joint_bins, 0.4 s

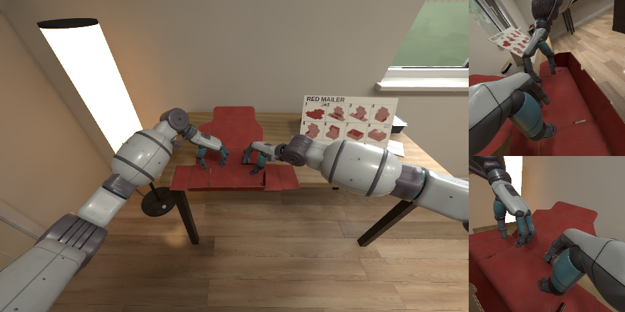R joints 88 48 -81 100 56 -32 43, 767 -67 836, 1 39 -92, 91 38 17, 42, tips 21 26 153, 30 89 154, 6 89 154. L joints 69 26 -34 83 73 -83 -46, 774 93 840, -5 -4 -100, -21 98 -3, 49, tips 21 -23 153, 30 -93 154, 6 -93 154. Torso joints 449. Base. Head 0 43. Camera 213 0 1411, 73 0 -68, 0 -100 0

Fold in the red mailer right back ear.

146 124 110 121 163 128 71 91 128 128 128 128 128 128 128 128 128 110 141 147 151 127 139 178 106 128 128 128 128 128 128 128 128 128 128 128 128 128 128 128
